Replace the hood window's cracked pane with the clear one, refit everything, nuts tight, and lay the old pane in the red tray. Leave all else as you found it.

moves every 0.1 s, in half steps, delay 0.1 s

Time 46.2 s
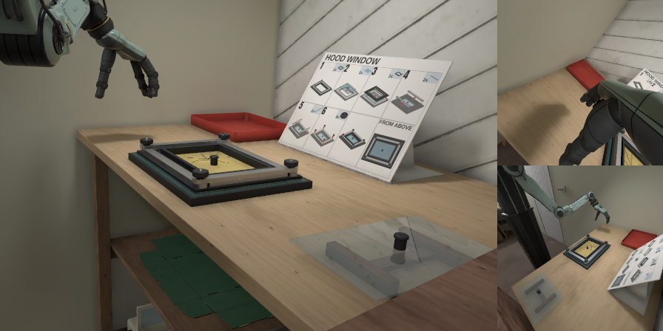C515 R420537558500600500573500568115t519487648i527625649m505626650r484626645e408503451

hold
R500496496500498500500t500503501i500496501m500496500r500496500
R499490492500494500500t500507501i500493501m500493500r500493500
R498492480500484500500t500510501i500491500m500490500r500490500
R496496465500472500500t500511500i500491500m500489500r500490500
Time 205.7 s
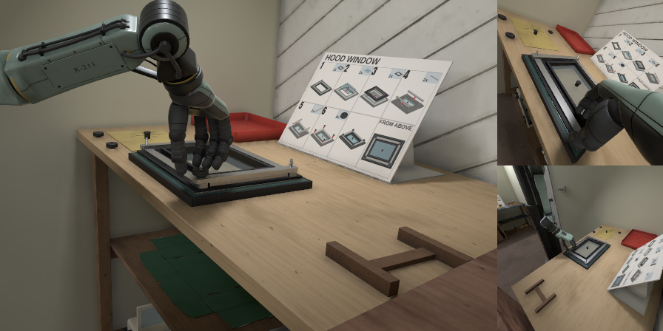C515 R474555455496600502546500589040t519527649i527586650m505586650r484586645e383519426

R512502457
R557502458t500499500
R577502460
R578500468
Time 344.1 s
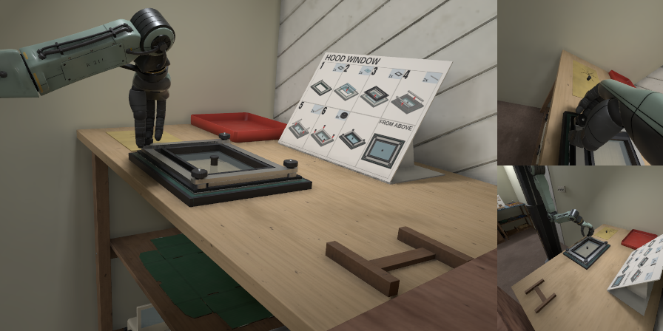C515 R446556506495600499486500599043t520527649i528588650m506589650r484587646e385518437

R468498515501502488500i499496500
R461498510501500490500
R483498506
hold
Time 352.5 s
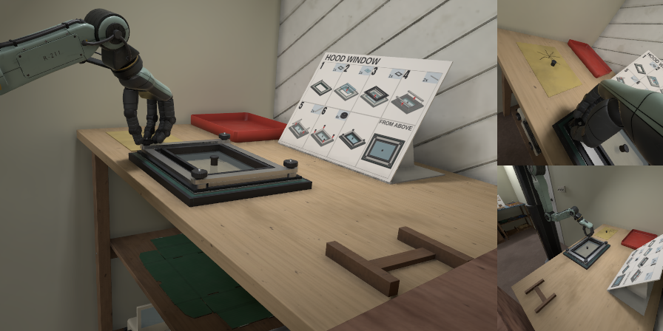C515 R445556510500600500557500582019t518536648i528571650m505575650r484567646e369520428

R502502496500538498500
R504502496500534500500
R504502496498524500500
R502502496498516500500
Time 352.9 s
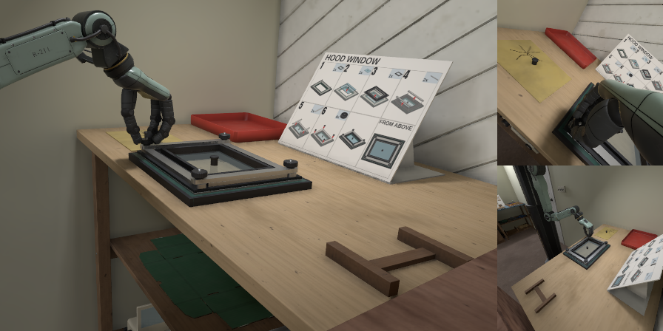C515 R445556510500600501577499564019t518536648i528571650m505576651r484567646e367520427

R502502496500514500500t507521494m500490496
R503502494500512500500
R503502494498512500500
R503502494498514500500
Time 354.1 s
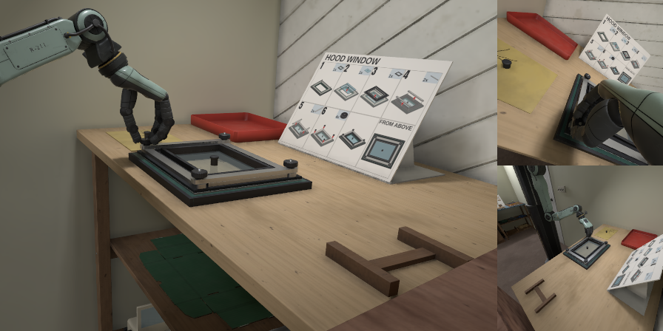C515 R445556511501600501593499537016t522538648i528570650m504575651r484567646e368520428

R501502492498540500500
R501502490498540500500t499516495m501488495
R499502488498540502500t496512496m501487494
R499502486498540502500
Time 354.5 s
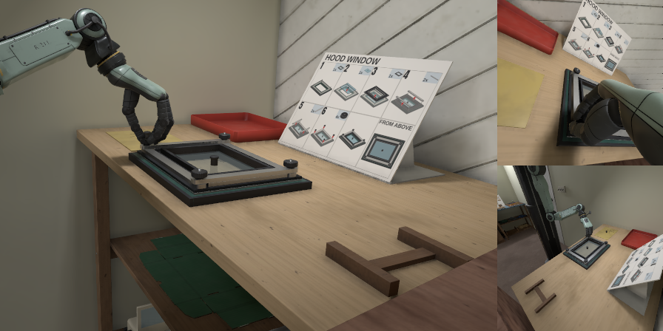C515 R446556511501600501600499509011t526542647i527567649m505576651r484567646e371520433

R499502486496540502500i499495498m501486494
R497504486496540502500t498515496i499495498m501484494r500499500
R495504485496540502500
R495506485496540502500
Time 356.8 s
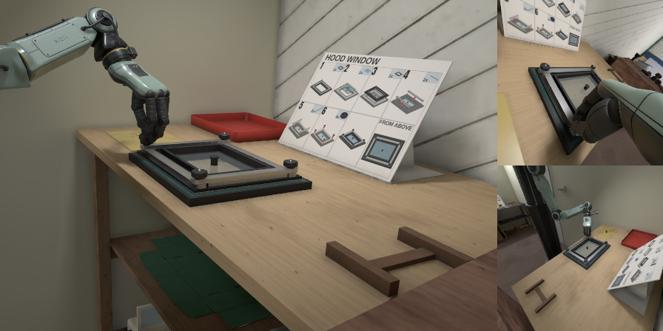C515 R447554512503600502589498454002t523545647i527560647m504573651r484562646e377518447

Rt498510496i500499499m501491496r500501500
Rt498500499i500508502m501498498r499509501
Rt497487501i501520503m501508499r500517500
Rt497481501i501524502m501512499r500521500
Rt498481502i500518501m500513500r501514499
Rt499490501i499508500m500507500r500508500
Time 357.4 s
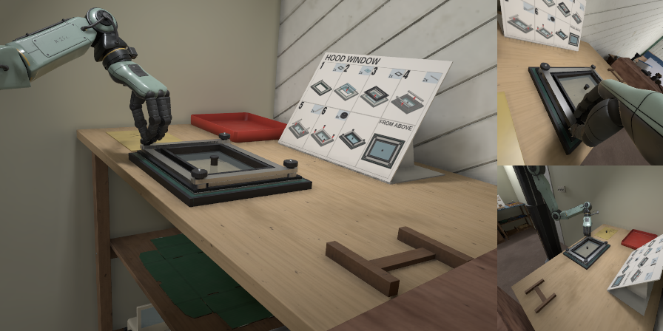C515 R447554512503600502589498454032t520531648i528582650m505582650r484581646e377518447

Rt500498501m500502500r500503500
Rt500501500
hold
Rm500499500
R498502498498496502500
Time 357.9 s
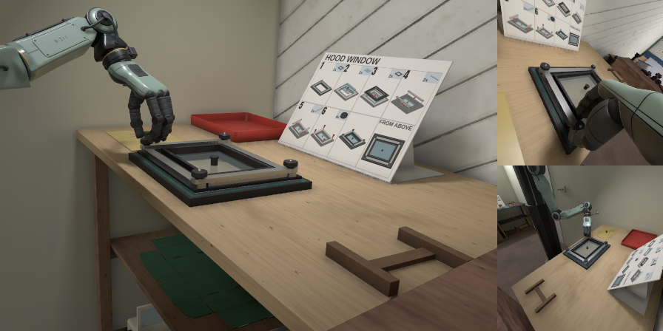C515 R447554512503600502589499454041t519527649i527586650m505586650r484586646e377518447

R493510491495488506500
R489512487496480504500
R493506489498472502500
R498502496500466500500
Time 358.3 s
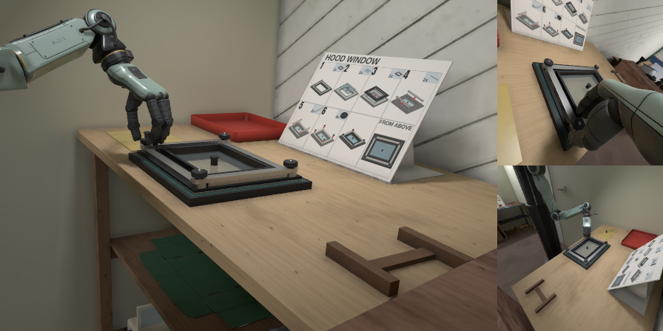C515 R446556510500600500593500462040t519527649i527586650m505586650r484586646e376518444

R500500500500466500500
R500500500500466500500
R500500500500466500500
R498500500502466500500
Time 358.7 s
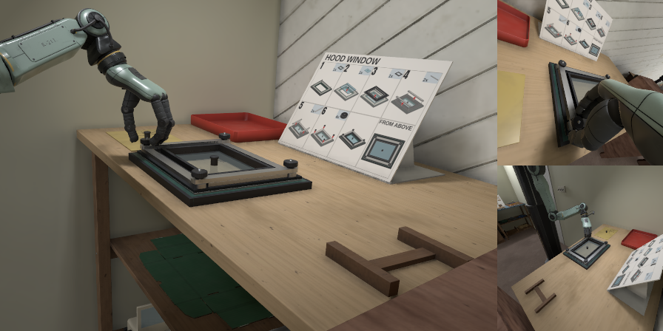C515 R446556510500600499600500491040t519527649i527586650m505586650r484586646e372520436

R500498500502466500500
R500500498500466500500
R500500500500466498500
R500502500502466500500
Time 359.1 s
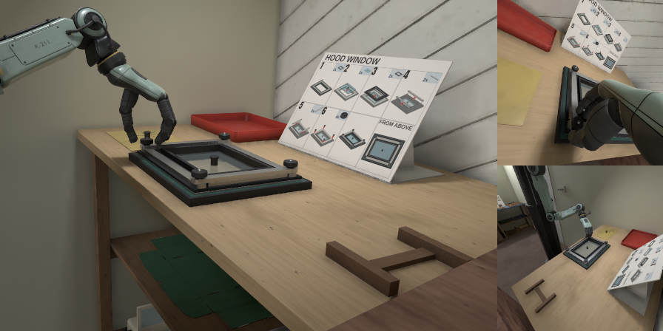C515 R445556510500600499598500518040t519527649i527586650m505586650r484586646e369520431

R500500498502468500500
R500500498500468500500
R498500500500466500500
R500498500502466500500
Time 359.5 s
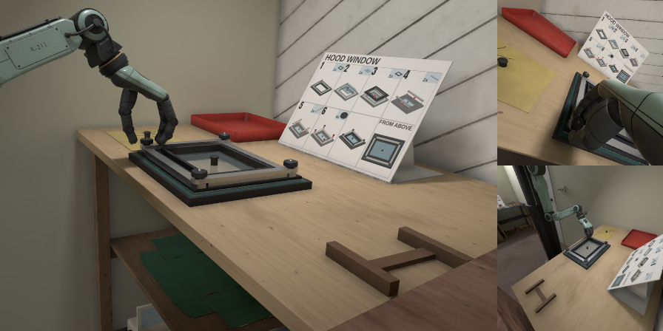C515 R445556509500600499590500543040t519527649i527586650m505586650r484586646e368520428

R500500500502466500500
R500500500500466500500
R500500498500466500500
R500500498500466500500
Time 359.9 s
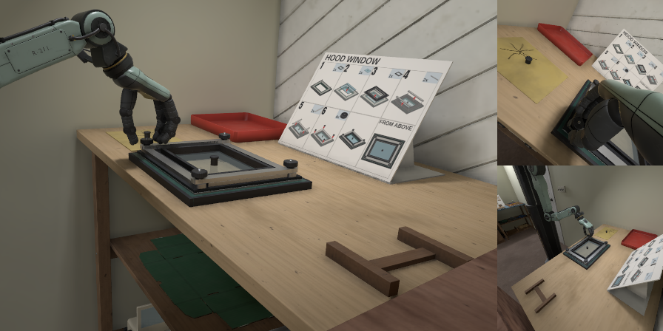C515 R445556509500600500576500565040t519527649i527586650m505586650r484586646e367520427

R500500500500466500500
R500500500500466500500
R500500500500466500500
R500500500500466502500
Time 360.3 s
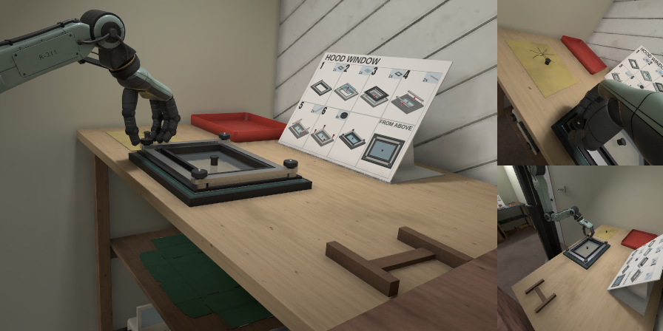C515 R445556509501600500558500581040t519527649i527586650m505586650r484586646e368520428

R500500500500468502500
R500500498500468500500
R500498500500466500500
R500500500500466502500
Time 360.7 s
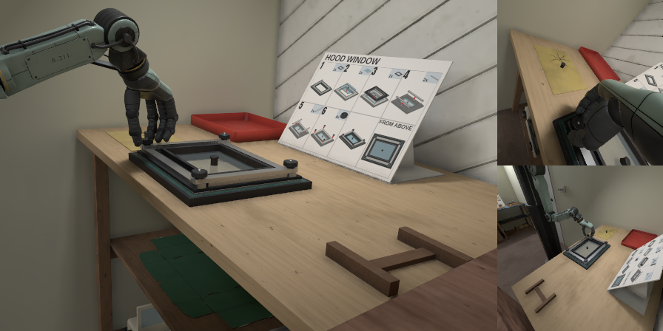C515 R445556509501600500535500594040t519527649i527586650m505586650r484586646e372520430

R500500500500466502500
R500500500500466500500
R500500500500466500500
R500500498500468502500
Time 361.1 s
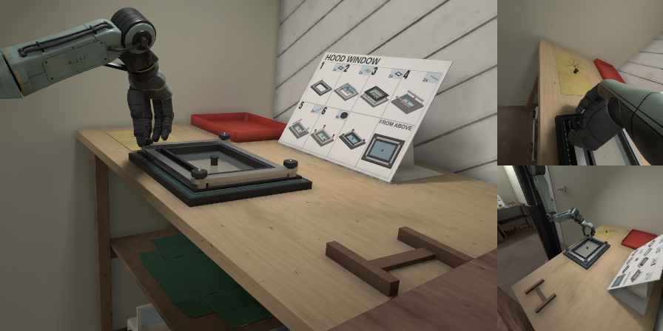C515 R445556509501600500509500600040t519527649i527586650m505586650r484586646e377520433

R500500498500472502500
R500500500500480500500
R500498500500490500500
R500500500
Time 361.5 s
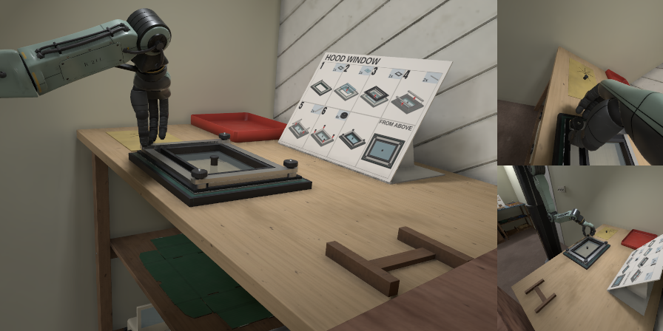C515 R445556509501600500487500599040t519527649i527586650m505586650r484586646e383519436

hold
hold
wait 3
R502500500
hold
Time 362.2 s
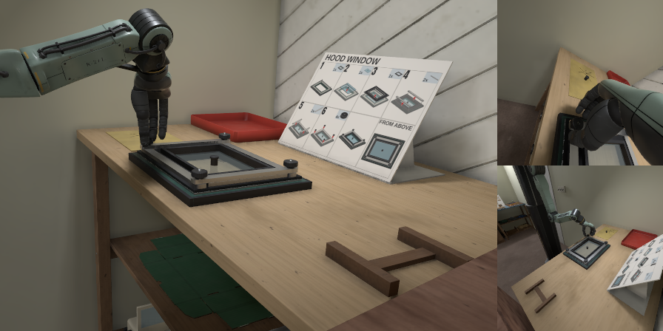C515 R445556509500600500486500599040t519527649i527586650m505586650r484586646e383519436

hold
hold
Rt500503500i500496500m500497500r500497500
Rt500505500i500494500m500495500r500495500
Rt500505500i500494500m500494500r500495500
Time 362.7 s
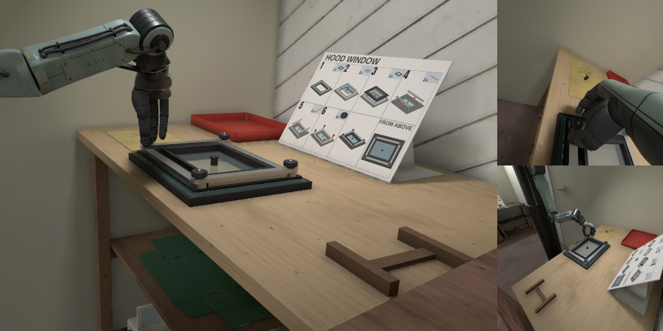C515 R445556509500600500486500599039t519527649i527585650m505585650r484586646e383519436

Rt500505500i500494500m500494500r500495500
Rt500505500i500494500m500494500r500495500
Rt500505500i500494500m500494500r500495500
Rt500499500i500494500m500494500r500494500
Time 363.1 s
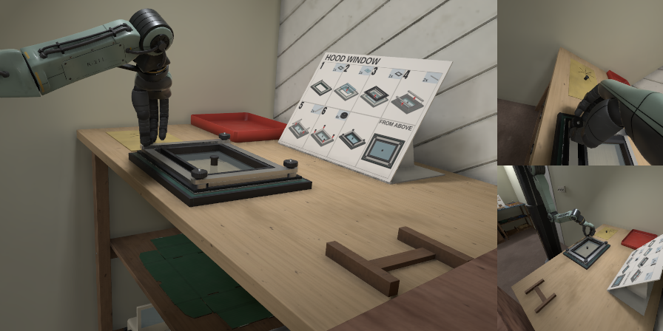C515 R445556509500600500486500599024t520533649i527576650m505576650r484578646e383519436

Ri500499500m500494500r500494500
Rt500505499i500496499m500499499r500494500
Rt501515496i500493497m500498498r500494500
Rt502523494i499488496m500497497
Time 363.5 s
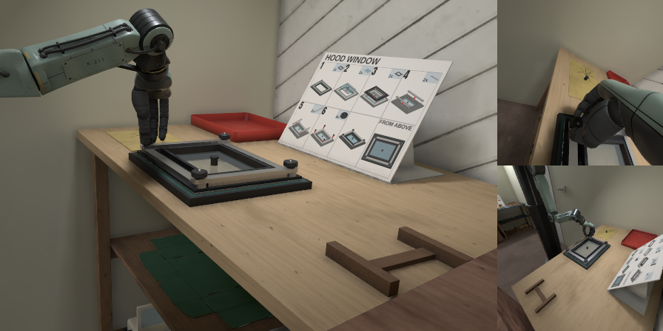C515 R445556509500600500486500599023t520532649i527575651m505572651r484571646e383519436

Rt501518495i499490497m500496498
R500500500500506500500
R500500500498522500500i500489497
R500502502498534500500t502517495i500488496
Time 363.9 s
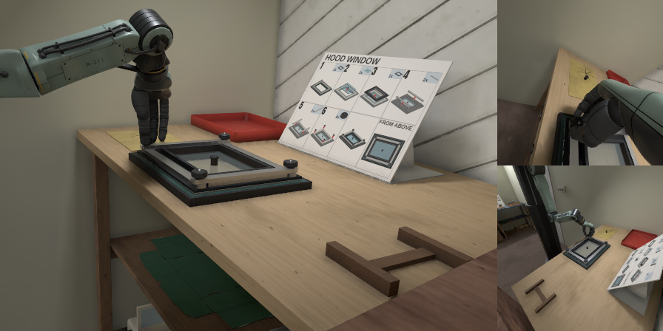C515 R445556509500600500488500599020t519535649i527575650m505573649r484567646e383519436

R500502502500536500500m501495498
R500500500500532498500t504519495
R502500500500524498500t506521494i499488496m500493498
R502500500500516500500t507522493m500492497
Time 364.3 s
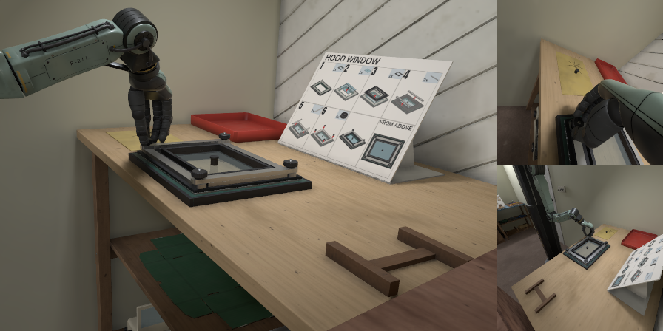C515 R445556509500600499514501599020t516535648i528573650m506574650r484567646e377520433

R502500500500514500500t509523493
R502500500500514500500i498488496
R502500500500514498500t510522494
R502500500500514498500
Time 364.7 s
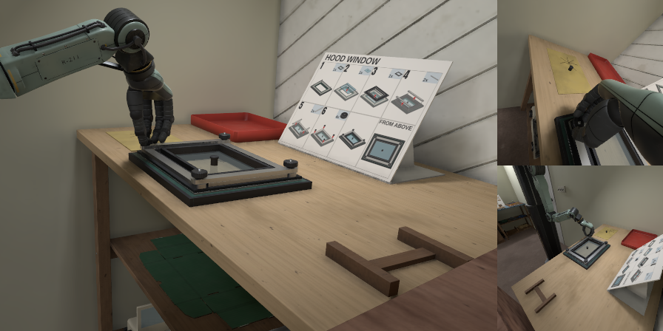C515 R445556509500600499526501597019t515536648i528573650m505574650r484567646e373520431

R500500500500496500500
R502500500500490502500t512523493
hold
hold
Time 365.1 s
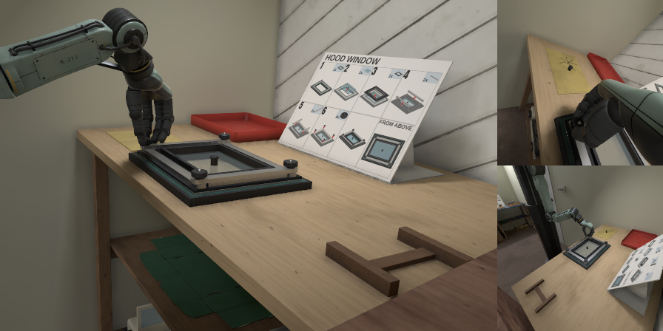C515 R445556509499600500525501597020t516535648i528573650m505574650r484567646e374520432

hold
Rt506513497i499493498m500495498
Rt501501500i500499500m500499500
Rt500499500i500501500m500501500r500501500
hold
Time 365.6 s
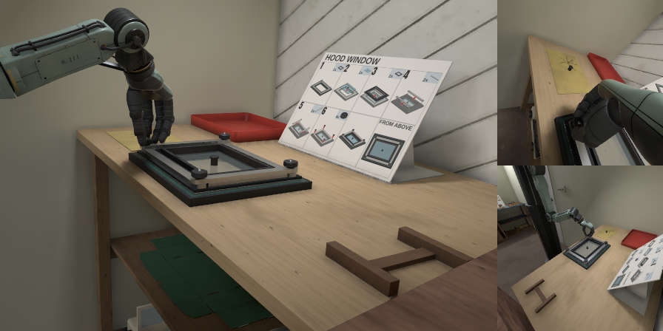C515 R445556509499600500525501597021t516535649i528574650m505575650r484567646e374520432

Rt501500500i500501500m500501500r500502500
Rt501500500i500501500m500501500r500502500
Rt501496500i500504500m500504500r500505500
Rt503492500i499510500m500508500r500511500
Ri499510500m500508500r500512500
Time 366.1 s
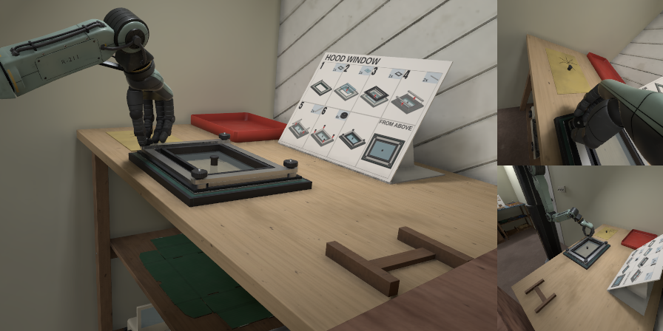C515 R445556509499600499525501597028t516531649i528578650m505578650r484572646e374520432

Rt502498500i499505500r500512500
Rt501501500
Rr500503500
R498494500
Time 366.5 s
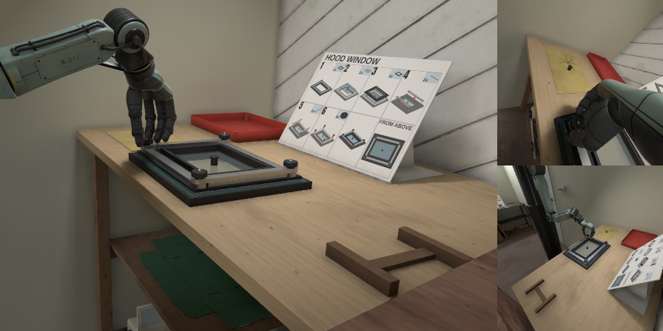C515 R445556509499600499525501597039t519527649i527585650m505585650r484585646e374520432

R498480500
R499464506
R498452516
R492458535
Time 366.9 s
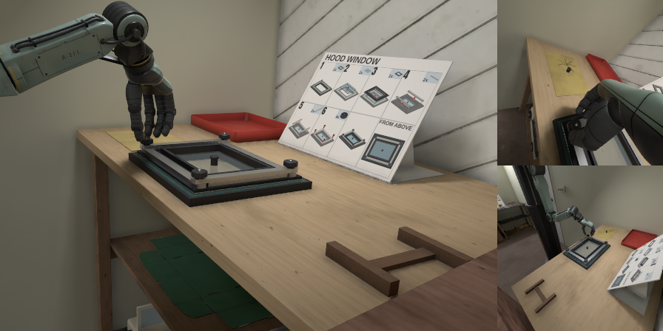C515 R445550510500600500525501597039t519527649i527585650m505585650r484585646e376520433

R485476563
R481492583500500500500
R480498592
R480498596
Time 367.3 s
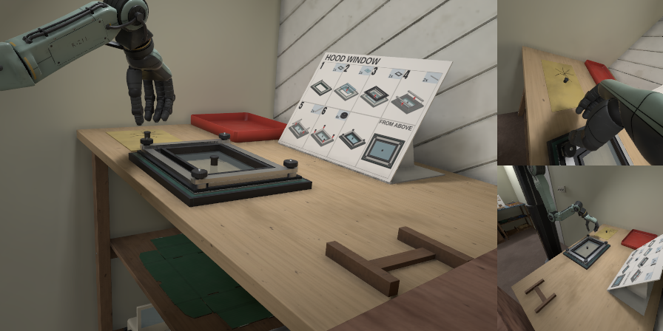C515 R442546525500600499525501597039t519527649i527585650m505585650r484585646e381518441

R478500596
R478500596
R478500596502502498500
R478500596
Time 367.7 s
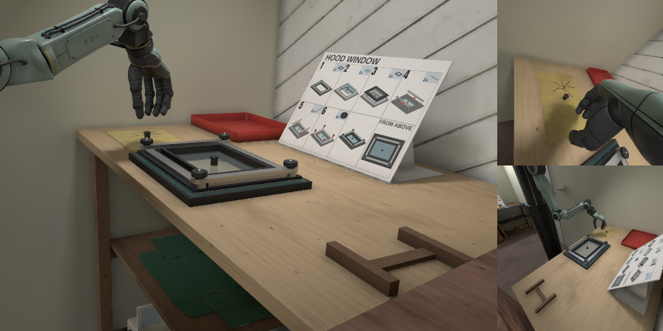C515 R437546547500600499526501597039t519527649i527585650m505585650r484585646e386515453

R478504594
R484516581
R488538559
R492548535
